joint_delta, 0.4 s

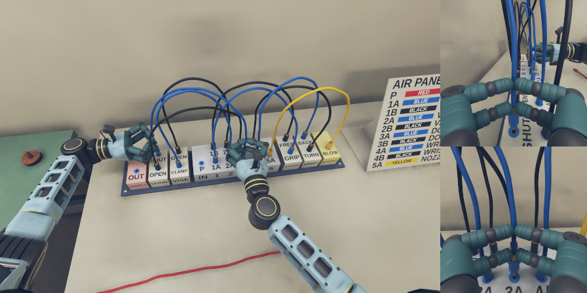R joints -8 15 -37 104 100 30 -1, 514 -70 127, 99 14 -5, 14 -99 -2, 0, tips 19 -7 109, 19 9 109, -19 10 109, -19 -9 109. L joints 19 30 -13 62 123 -80 -13, 516 186 127, 23 -97 -3, -97 -23 -2, 0, tips 19 8 109, 19 -8 109, -19 -9 110, -19 10 110. Torso joints 753. Base. Head 0 54. Camera 126 1 643, 58 0 -81, 0 -100 0

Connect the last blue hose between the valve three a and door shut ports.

R501499499493492500509500t500503498i500495496m500495496r500505496 L503498499491499497495501t500496498i500505497m500506497r500494496 B500500500
